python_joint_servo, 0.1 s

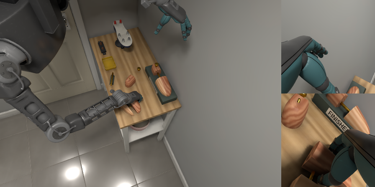R joints 20 18 -60 82 26 -41 0, 435 33 22, 1 1 -100, 61 80 2, 50, tips 15 13 125, 21 80 125, 3 78 125, -13 76 121. L joints 96 28 -68 95 63 -98 60, 579 71 598, 0 0 -100, -100 0 0, 96, tips 15 12 123, 21 -106 124, 4 -106 125, -13 -107 122. Torso joints 631. Base. Camera 558 -513 1108, -7 49 -87, 98 21 4
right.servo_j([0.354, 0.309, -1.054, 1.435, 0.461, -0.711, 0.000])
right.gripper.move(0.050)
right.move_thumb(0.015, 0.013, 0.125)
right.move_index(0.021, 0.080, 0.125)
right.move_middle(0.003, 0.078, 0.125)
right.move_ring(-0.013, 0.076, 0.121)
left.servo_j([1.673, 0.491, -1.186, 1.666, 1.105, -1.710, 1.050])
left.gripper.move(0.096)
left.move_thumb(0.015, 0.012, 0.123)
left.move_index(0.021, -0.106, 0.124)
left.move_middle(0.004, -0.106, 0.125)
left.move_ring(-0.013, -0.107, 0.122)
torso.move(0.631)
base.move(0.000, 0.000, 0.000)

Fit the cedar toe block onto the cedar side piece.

right.servo_j([0.358, 0.308, -1.058, 1.422, 0.472, -0.703, -0.012])
right.gripper.move(0.035)
right.move_thumb(0.015, 0.037, 0.120)
right.move_index(0.021, 0.067, 0.123)
right.move_middle(0.004, 0.071, 0.123)
right.move_ring(-0.012, 0.073, 0.121)
